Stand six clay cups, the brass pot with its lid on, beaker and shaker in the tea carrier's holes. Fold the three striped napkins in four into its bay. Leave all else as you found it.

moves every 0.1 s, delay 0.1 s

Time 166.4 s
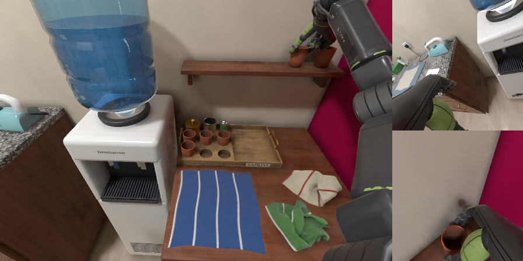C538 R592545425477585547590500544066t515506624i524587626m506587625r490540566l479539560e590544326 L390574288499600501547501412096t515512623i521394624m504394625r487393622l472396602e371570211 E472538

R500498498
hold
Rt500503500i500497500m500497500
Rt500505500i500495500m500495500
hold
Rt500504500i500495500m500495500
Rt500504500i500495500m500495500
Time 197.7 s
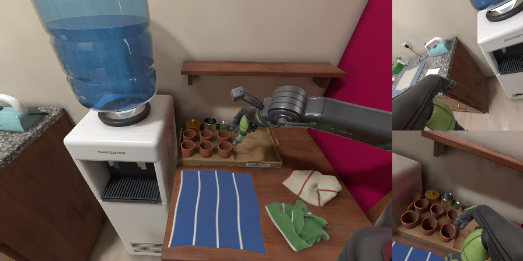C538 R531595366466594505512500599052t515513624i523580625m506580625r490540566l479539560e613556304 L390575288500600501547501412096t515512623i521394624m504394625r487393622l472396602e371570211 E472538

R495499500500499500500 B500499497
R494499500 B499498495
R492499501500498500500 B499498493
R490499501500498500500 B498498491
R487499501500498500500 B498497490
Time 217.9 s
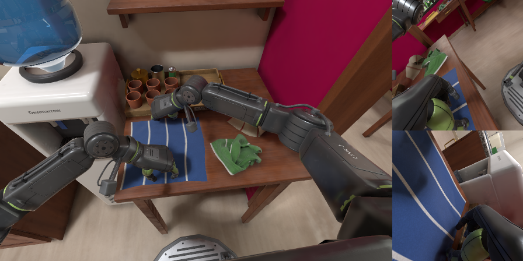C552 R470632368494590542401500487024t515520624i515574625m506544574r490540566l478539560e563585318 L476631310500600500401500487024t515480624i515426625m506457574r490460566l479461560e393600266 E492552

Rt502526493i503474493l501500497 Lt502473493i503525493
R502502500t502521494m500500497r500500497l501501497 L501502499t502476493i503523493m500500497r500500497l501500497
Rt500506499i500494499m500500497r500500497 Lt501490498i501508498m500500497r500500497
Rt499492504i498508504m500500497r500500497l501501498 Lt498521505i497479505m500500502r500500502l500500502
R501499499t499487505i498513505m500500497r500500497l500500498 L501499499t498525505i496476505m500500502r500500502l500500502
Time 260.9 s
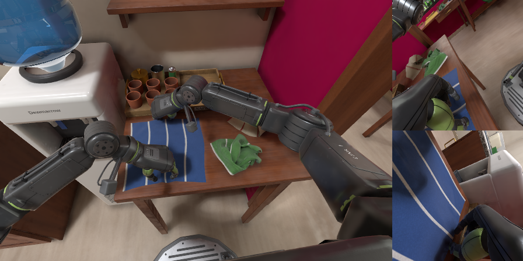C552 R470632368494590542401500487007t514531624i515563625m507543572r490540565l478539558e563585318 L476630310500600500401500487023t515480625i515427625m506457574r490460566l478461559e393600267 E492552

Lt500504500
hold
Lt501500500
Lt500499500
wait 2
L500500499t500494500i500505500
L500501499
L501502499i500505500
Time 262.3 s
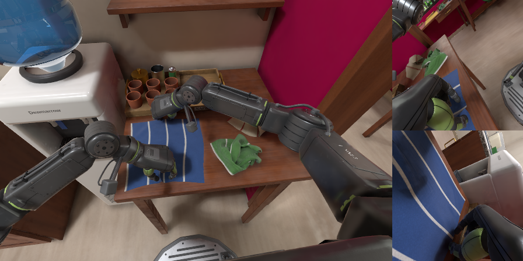C552 R470632368494590542401500487007t514531624i515563625m507543572r490540565l478539558e563585318 L476630310500600500401500487014t514474625i515435626m506457574r490460566l478461559e393600267 E492552

Rt501491500i500508500 Lt501494500i501506500
L500502499t501494500i501507500
Lt500494500i500506500
Lt500493500i500507500
L500501499t500493499i501507499
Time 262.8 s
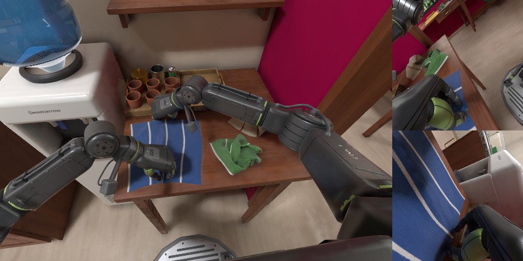C552 R471632368494590542401500487017t514524624i515568624m507544572r490540565l478539558e563585318 L476630310500600500401500487002t515467625i516443626m506457574r490460566l478461559e393600267 E492552

L500502499t500493499i501508498
Rt501508501i500493501 Lt500494499i501507498
Lt500494500
Lt500499499
Rt500495499i500504499 Lt501491497i501507498
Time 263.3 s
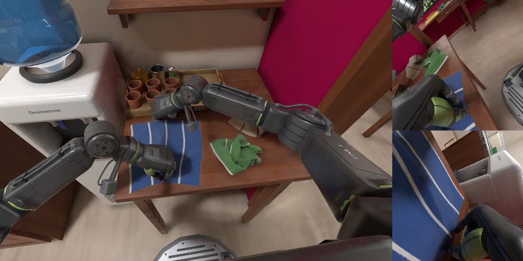C552 R470632368494590542401500487009t514530625i515564626m507543572r490540565l478539558e563585318 L476630310500600500401500487000t515462625i516448626m506457574r490460566l478461559e393600267 E492552

Rt501493499i500507499 Lt503474489i505524489m500500498r500499498l501500498
Lt505460479i508537477m500500497r500500497
Lt507455473i510541471m500500497r500500497l501500497
Lm500500497r500500497
Lm500500497r500500497l501500498
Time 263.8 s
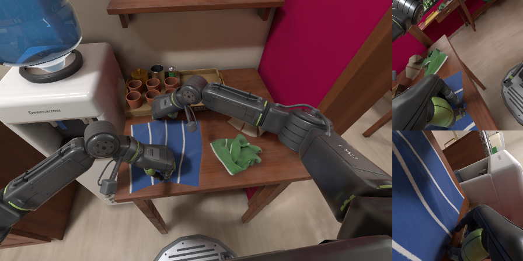C552 R471632368494590542401500487017t514524624i515569624m507544572r490540565l478539558e563585318 L476630310500600500401500487000t514461625i517449626m506457570r490460563l479461556e393600267 E492552

Lm500500497r500500497l500500498
Lm500500497r500500497l500500498
Lt507456473i510542471m500500497r500500497l500500498
Lm500500497r500499497l500499498
Lm500500497l500499498
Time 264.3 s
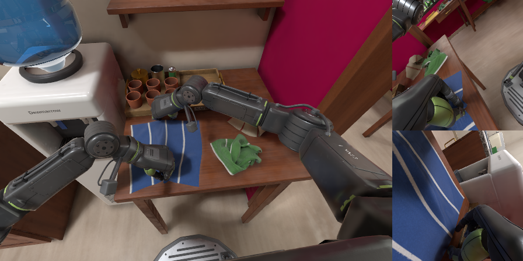C552 R471632368494590542401500487017t514524624i515569624m507544572r490540565l478539558e563585318 L476630310500600500401500487000t514461624i517448626m506457566r491460558l479460553e393600267 E492552

Lm500499498
Lm500499498r499499499l500499499
R501499499t501498501m500500501r500500501l501500501 Lm500499499
R500497498t501497501i500504501m500500502 Lr500499499l500499499
R500494498r500500501 Lr500498499
R500492497t500497500i500503500
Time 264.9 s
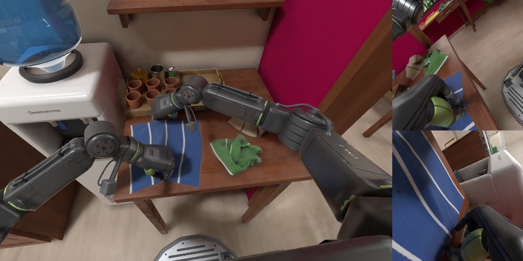C552 R471631367494591542401500487022t515521625i515572625m507543574r490540566l479539559e563585318 L476630310501600500401501487000t513460624i517448626m506455563r490458556l478459551e393600266 E492552

R501492494i500502500
R500494492t500498500i500502500
R500497490
R500500490
R501502492
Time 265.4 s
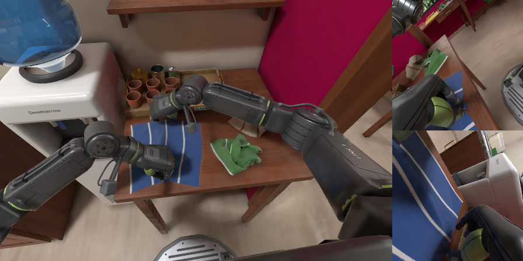C552 R470629364494590542401500487025t515519625i515575625m507544574r490540566l479539559e565585317 L476630310501600500401501487000t513460624i517448626m506455563r490457556l478458551e393600266 E492552

R501503495
R501503497
R501502499
hold
hold
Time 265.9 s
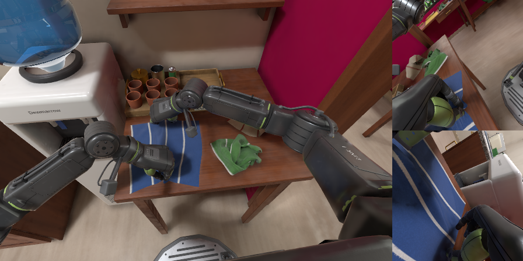C552 R470631362494591542401500487025t515519625i515575625m507544574r490540566l479539559e565586317 L476630310500600500401501487000t513460624i517448626m506455563r490457556l478458551e393600266 E492552

R500499499
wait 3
R501500499
R501501499
R501502499
R500502500
R500502500
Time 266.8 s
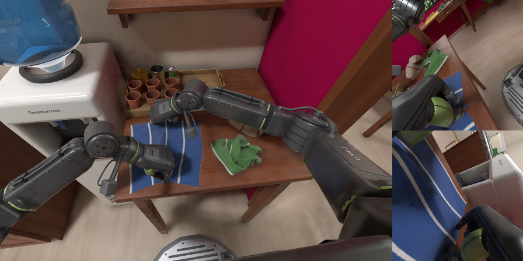C552 R470632362494591542401500487025t515519625i515575625m507544574r490540566l479539559e565586317 L476630310500600500401500487000t513460624i517448626m506455563r490457556l478458551e393600266 E492552

R501503499
hold
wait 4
Rt501506500i500495500
hold
hold
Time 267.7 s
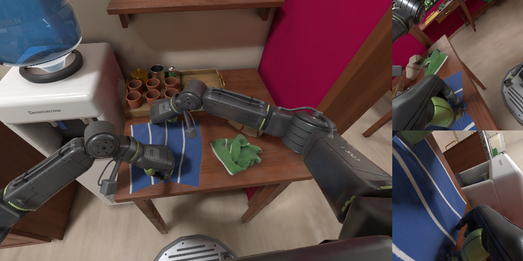C552 R470632363494590542401500487022t514521625i514573625m507543574r490540566l479539559e565586317 L476630310500600500401500487000t513460624i517448626m506455563r490457556l478458551e393600267 E492552

Rt501506500i501494500
Rt501506500
Rt501506500i500494500
Rt501506500i500493500
Rt501506500i501493500
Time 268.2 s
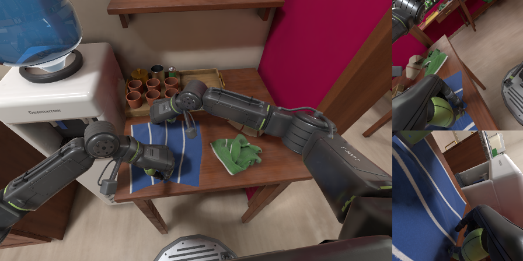C552 R470632363494590542401499487014t514527625i514569626m507543574r490540566l479539559e565586317 L476630310501600500401501487000t513460624i517448626m506455563r490457556l478458551e393600267 E492552

R502503500t501506499i501492499
Rt501506499i501491499
Rt501505499i501491499
Rt500503500
Rt500503500i501492499
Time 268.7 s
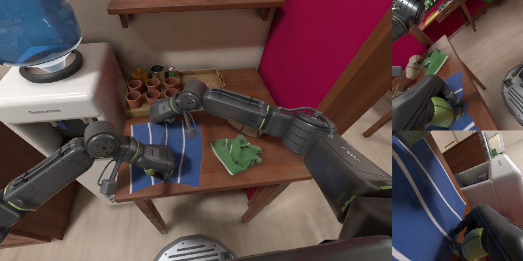C552 R470632363493590542401499487003t515535624i515563626m507543574r490540566l479539559e565586317 L476630310501600500401501487000t513460624i517448626m506455563r490457556l478458551e393600267 E492552

Ri501492499
Rt500503500i501492499
Rt500503500i501492499
Rt500503500i501492499
Rt500503500i501491498
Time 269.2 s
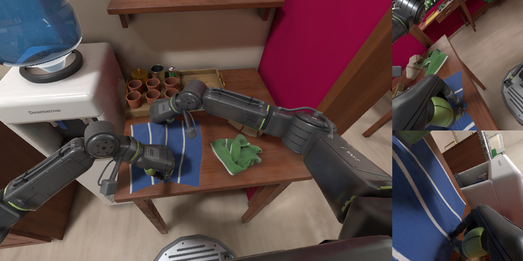C552 R470631363493590542401499487000t515539624i516558627m507544574r490540566l479539559e565586317 L476630310501600500401501487000t513460624i517448626m506455563r490457556l478458551e393600267 E492552

Rt500503500i502491498
Rt500504500i501492498 Li510542471
Rt500504500
R503503499t500505500i501493498
Rt500505500
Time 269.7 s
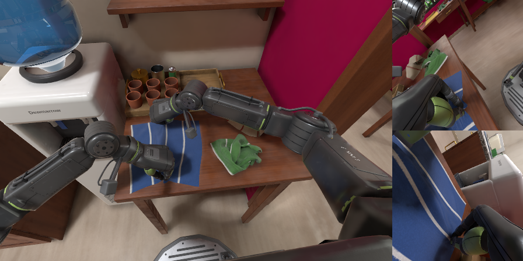C552 R470632363494590542401499487000t515542625i516553626m507544574r490540566l479539559e565586317 L476630310501600500401501487000t513460624i517448626m506455563r490457556l478458551e393600267 E492552

Rt501507497i502490497
Rt503524489i505472487m500500497r500500498l500500498
Rt506540478i509459475r500500497
Rt507545473i510456469m500500497l500500497
Rm500500497r500500497
